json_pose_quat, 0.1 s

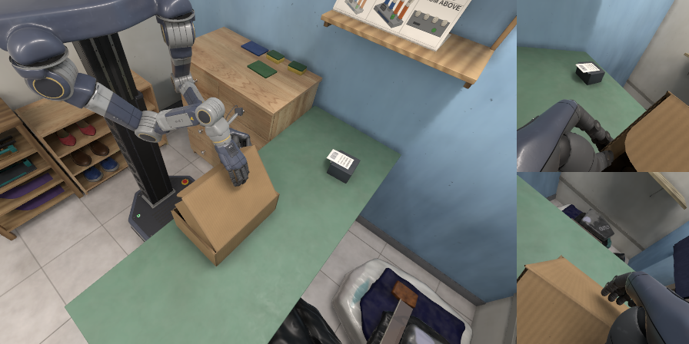R 508 59 1041, -15 0 -99, 99 1 -15, 85, tips 15 -6 123, 21 94 125, 4 94 126, -12 95 122, -27 95 107. L 459 187 964, 76 -33 -56, -35 -93 8, 0, tips 13 -35 124, 23 -50 126, 8 -50 125, -10 -43 56, -22 -42 51. Base. Camera 893 -340 1769, -35 50 -79, 75 66 8
{"right": {"position": [0.508, 0.059, 1.041], "rotation": [0.050, -0.703, -0.708, 0.053], "gripper": 0.085, "thumb": [0.015, -0.006, 0.123], "index": [0.021, 0.094, 0.125], "middle": [0.004, 0.094, 0.126], "ring": [-0.012, 0.095, 0.122], "little": [-0.027, 0.095, 0.107]}, "left": {"position": [0.459, 0.187, 0.964], "rotation": [0.117, 0.872, -0.142, 0.454], "gripper": 0.000, "thumb": [0.013, -0.035, 0.124], "index": [0.023, -0.050, 0.126], "middle": [0.008, -0.050, 0.125], "ring": [-0.010, -0.043, 0.056], "little": [-0.022, -0.042, 0.051]}, "base": [0.000, 0.000, 0.000]}

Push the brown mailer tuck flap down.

{"right": {"position": [0.513, 0.058, 1.033], "rotation": [0.055, -0.703, -0.707, 0.056], "gripper": 0.071, "thumb": [0.017, -0.002, 0.124], "index": [0.021, 0.095, 0.125], "middle": [0.004, 0.093, 0.125], "little": [-0.027, 0.096, 0.107]}, "left": {"position": [0.458, 0.186, 0.965], "rotation": [0.121, 0.872, -0.146, 0.452], "thumb": [0.013, -0.063, 0.111], "index": [0.020, -0.038, 0.120], "middle": [0.005, -0.040, 0.119], "little": [-0.021, -0.042, 0.051]}}
